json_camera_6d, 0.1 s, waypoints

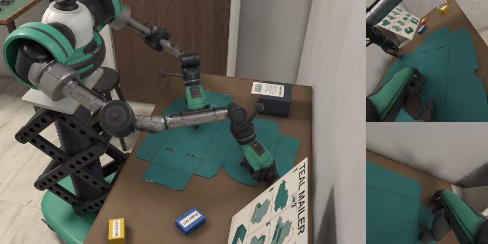R 223 163 1154, -7 74 67, 74 48 -47, 29, tips 16 16 109, 16 77 110, 6 44 74, -10 41 66, -21 39 59. L 36 3 1368, 2 78 62, -23 -60 76, 32, tips 15 -15 108, 16 -80 109, 6 -43 74, -10 -41 66, -21 -39 60. Base. Camera 861, -2 -78 -63
{"right": {"position": [0.223, 0.163, 1.154], "rotation": [0.669, -0.462, 0.582, 0.740, 0.484, -0.466], "gripper": 0.029, "thumb": [0.016, 0.016, 0.109], "index": [0.016, 0.077, 0.110], "middle": [0.006, 0.044, 0.074], "ring": [-0.010, 0.041, 0.066], "little": [-0.021, 0.039, 0.059]}, "left": {"position": [0.036, 0.003, 1.368], "rotation": [-0.972, 0.164, -0.170, -0.235, -0.603, 0.762], "gripper": 0.032, "thumb": [0.015, -0.015, 0.108], "index": [0.016, -0.080, 0.109], "middle": [0.006, -0.043, 0.074], "ring": [-0.010, -0.041, 0.066], "little": [-0.021, -0.039, 0.060]}, "base": [0.000, 0.000, 0.000]}

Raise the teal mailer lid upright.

{"right": {"position": [0.224, 0.169, 1.158], "rotation": [0.659, -0.467, 0.590, 0.749, 0.480, -0.456], "gripper": 0.027, "thumb": [0.016, 0.019, 0.108], "index": [0.016, 0.075, 0.109], "middle": [0.006, 0.044, 0.073], "ring": [-0.009, 0.040, 0.066], "little": [-0.021, 0.039, 0.058]}, "left": {"position": [0.036, 0.010, 1.374], "rotation": [-0.970, 0.166, -0.180, -0.244, -0.607, 0.756], "gripper": 0.033, "thumb": [0.015, -0.015, 0.109], "index": [0.015, -0.081, 0.110], "middle": [0.006, -0.043, 0.075], "ring": [-0.010, -0.041, 0.066], "little": [-0.021, -0.039, 0.059]}, "base": [0.000, 0.000, 0.000]}
